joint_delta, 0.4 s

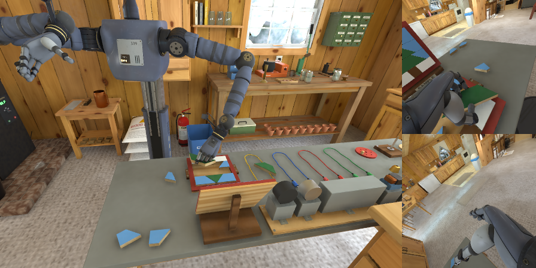R joints 98 41 -82 130 -135 86 -21, 530 -55 1310, 53 67 -52, 71 -69 -17, 96, tips 15 -12 123, 21 106 124, 4 106 125, -13 107 122, -28 104 102. L joints -22 79 -30 100 -35 13 117, 329 368 859, -10 -37 -93, -96 28 -1, 25, tips 16 -20 107, 16 -74 108, 6 -45 63, -10 -43 56, -22 -42 51. Torso joints 841. Base. Camera 1040 457 1428, -85 -10 -51, -13 99 2

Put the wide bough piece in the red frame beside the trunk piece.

R500500500500500501500500t500500500 L246436738542664312466485t500491497i501509497m500500500r500500500l500500500 B500500500
